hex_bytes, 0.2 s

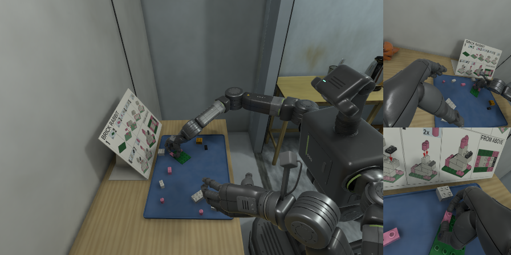R -145 775 754, -15 97 -19, -71 3 70, 11, tips 18 28 107, 18 64 107, 6 45 63, -10 43 56, -22 41 51. L 68 453 344, -7 54 84, 99 -4 11, 96, tips 15 12 123, 21 -106 124, 4 -106 125, -13 -107 122, -28 -104 102. Camera 789, -4 62 78, 100 6 0

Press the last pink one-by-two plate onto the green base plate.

8078057DB800800800DB68017E57F58018268028008008008008008008008008008037FD805800800800000800800800800800800800800800800800800800800800
